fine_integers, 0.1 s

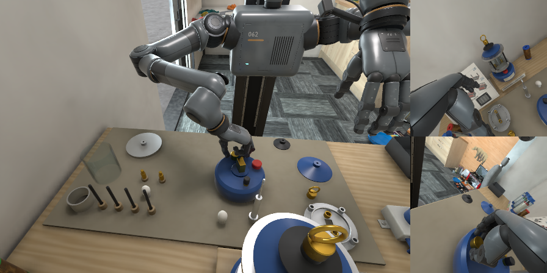R 496 -125 91, 1 0 -100, -18 98 0, 29, tips 17 24 123, 26 70 124, 6 70 124, -13 40 67. L 600 79 340, 0 0 -100, -100 0 0, 96, tips 17 13 122, 29 -106 123, 6 -107 125, -18 -107 121. Base. Camera 952 -176 562, -75 -7 -66, -8 100 -2
49642,-12526,9138,-2856,31204,2,2924,1685,2416,12308,2560,6975,12441,560,7006,12432,-1309,4007,6654,60015,7886,33987,-22204,22217,5,9600,1687,1264,12196,2906,-10597,12349,560,-10689,12459,-1799,-10703,12099,0,0,0

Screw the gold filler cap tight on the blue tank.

49787,-12355,9121,-8238,30256,-107,2944,1692,2393,12311,2540,6932,12446,560,7015,12429,-1315,4007,6670,60105,7949,33930,-22214,22225,8,9600,1685,1263,12196,2906,-10597,12349,560,-10689,12459,-1799,-10703,12099,-3,0,0
